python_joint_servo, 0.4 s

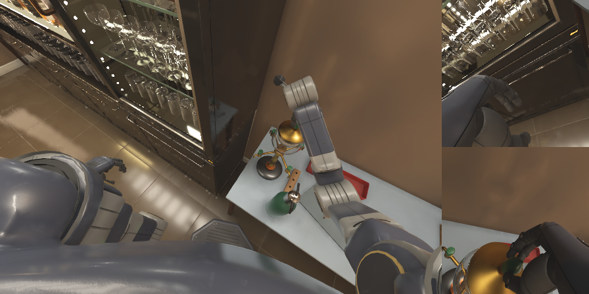R joints 15 42 -43 91 -9 -111 67, 544 -193 440, 0 -1 -100, 65 -76 1, 19, tips 16 29 123, 24 63 125, 5 63 124, -10 43 56, -22 42 51. L joints 90 7 -8 103 40 -107 -79, 233 462 325, 0 0 -100, -98 20 0, 41, tips 15 -19 124, 24 -75 126, 6 -74 126, -10 -40 66, -21 -39 59. Torso joints 832. Base. Head 12 60. Camera 98 15 936, 49 10 -86, 21 -98 0
right.servo_j([0.266, 0.740, -0.743, 1.585, -0.152, -1.943, 1.176])
right.gripper.move(0.019)
right.move_thumb(0.016, 0.029, 0.123)
right.move_index(0.024, 0.063, 0.125)
right.move_middle(0.005, 0.063, 0.124)
right.move_ring(-0.010, 0.043, 0.056)
right.move_little(-0.022, 0.042, 0.051)
left.servo_j([1.562, 0.121, -0.147, 1.797, 0.705, -1.866, -1.382])
left.gripper.move(0.041)
left.move_thumb(0.015, -0.019, 0.124)
left.move_index(0.024, -0.075, 0.126)
left.move_middle(0.006, -0.074, 0.126)
left.move_ring(-0.010, -0.040, 0.066)
left.move_little(-0.021, -0.039, 0.059)
torso.move(0.832)
base.move(0.000, 0.000, 0.000)
head.move(0.208, 1.042)

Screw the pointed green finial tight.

right.servo_j([0.365, 0.695, -0.764, 1.683, -0.061, -1.826, 0.940])
right.gripper.move(0.031)
right.move_thumb(0.016, 0.022, 0.124)
right.move_index(0.024, 0.071, 0.125)
right.move_middle(0.005, 0.070, 0.125)
right.move_ring(-0.010, 0.042, 0.058)
right.move_little(-0.022, 0.041, 0.053)
left.servo_j([1.564, 0.120, -0.146, 1.799, 0.706, -1.868, -1.384])
left.move_index(0.023, -0.075, 0.126)
left.move_ring(-0.010, -0.041, 0.066)
head.move(0.210, 1.042)
